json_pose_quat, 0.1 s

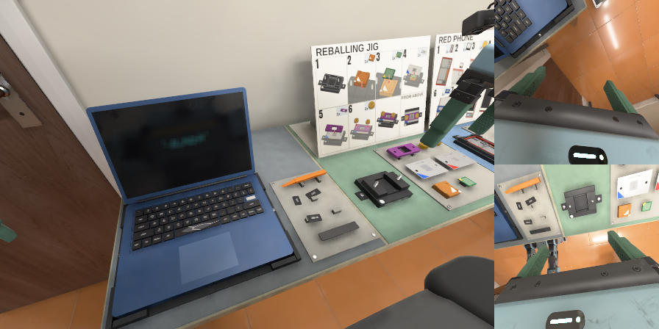R 368 -433 209, 1 3 -100, 1 -100 -3, 110. L 396 266 160, 0 0 -100, -70 72 0, 110. Base. Head -19 44. Camera 228 -27 388, 69 -23 -69, -32 -95 0
{"right": {"position": [0.368, -0.433, 0.209], "rotation": [0.016, -1.000, -0.007, -0.007], "gripper": 0.110}, "left": {"position": [0.396, 0.266, 0.160], "rotation": [0.001, 0.377, -0.926, -0.002], "gripper": 0.110}, "base": [0.000, 0.000, 0.000], "head": [-0.330, 0.761]}

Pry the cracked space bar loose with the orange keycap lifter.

{"right": {"position": [0.369, -0.442, 0.198], "rotation": [0.034, -0.999, -0.020, -0.008]}}
